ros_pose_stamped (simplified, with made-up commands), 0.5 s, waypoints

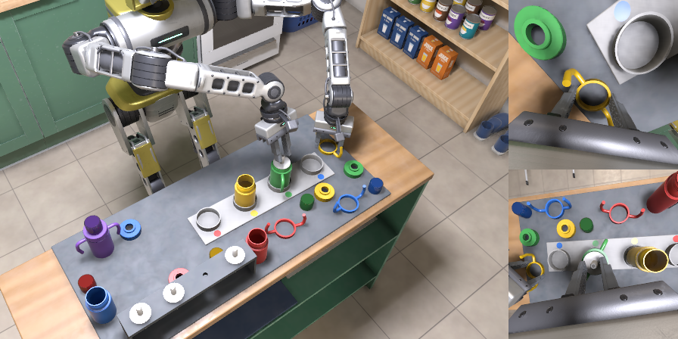R 506 106 148, 33 5 -94, 14 -99 0, 25. L 480 318 22, 0 0 -100, -73 -68 0, 57. Base. Camera 1141 -494 1185, -48 38 -79, 58 81 4
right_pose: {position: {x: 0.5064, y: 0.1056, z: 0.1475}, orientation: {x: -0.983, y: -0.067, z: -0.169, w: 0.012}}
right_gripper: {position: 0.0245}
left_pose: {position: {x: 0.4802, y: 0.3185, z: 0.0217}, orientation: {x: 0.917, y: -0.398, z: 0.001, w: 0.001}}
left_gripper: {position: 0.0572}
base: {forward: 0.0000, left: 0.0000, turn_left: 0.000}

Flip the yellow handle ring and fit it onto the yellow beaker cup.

right_pose: {position: {x: 0.5098, y: 0.0902, z: 0.1969}, orientation: {x: -0.938, y: -0.249, z: -0.179, w: 0.163}}
left_pose: {position: {x: 0.4880, y: 0.2712, z: 0.1534}, orientation: {x: 0.934, y: -0.323, z: 0.049, w: 0.143}}
left_gripper: {position: 0.0472}
base: {forward: -0.0001, left: 0.0000, turn_left: 0.000}
